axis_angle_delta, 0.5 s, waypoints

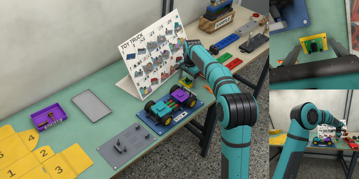R 822 -308 19, 0 0 -100, 98 21 0, 92. Camera -89 504 1098, 64 -33 -70, -47 -88 -1

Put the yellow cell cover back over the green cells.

position: 0.0 0.0 -0.7; rotation: 0.02 0.05 -1.00 0.5; gripper: 6.4
